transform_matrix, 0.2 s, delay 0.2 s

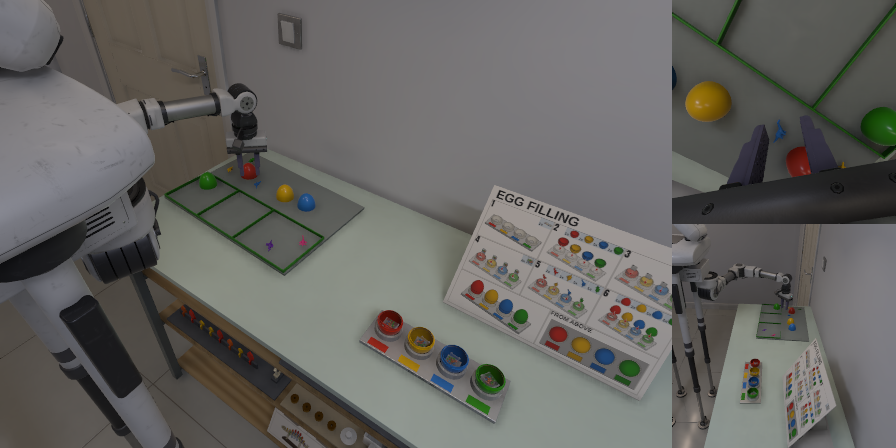R 739 219 93, -1 -1 -100, -71 70 0, 35. Base. Camera 43 -550 761, 64 41 -65, 58 -82 5
matrix: -0.700 -0.714 -0.007 0.739 -0.714 0.700 -0.006 0.219 0.009 0.001 -1.000 0.093; gripper: 0.035
base: 0.000 0.000 0.000

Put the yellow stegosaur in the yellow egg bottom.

matrix: -0.801 -0.598 0.004 0.774 -0.598 0.801 -0.001 0.332 -0.002 -0.004 -1.000 0.093
